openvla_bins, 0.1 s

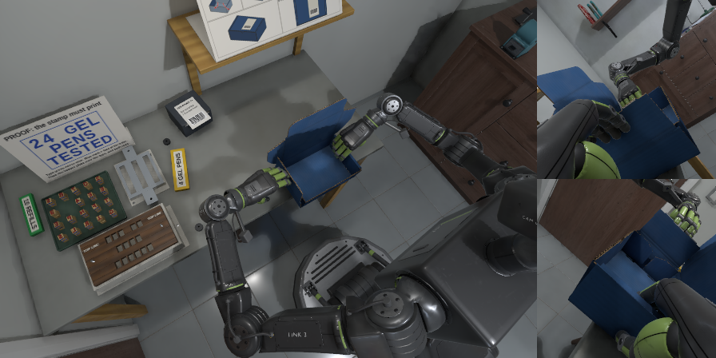R 268 -83 1044, -26 50 82, -74 44 -51, 4, tips 16 45 121, 21 64 125, 4 63 123, -12 62 120, -27 64 110. L 25 35 889, 40 7 91, -72 64 27, 69, tips 14 -5 125, 21 -89 126, 4 -88 125, -13 -90 121, -28 -92 108. Base. Camera 1668, 6 -40 -91

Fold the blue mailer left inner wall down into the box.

128 128 128 128 128 128 0 128 128 128 128 128 128 128 128 128 128 128 128 128 128 128 137 123 133 127 128 131 184 128 128 128 128 128 128 128 128 128 128 128 128 128 128 128 128 128 128
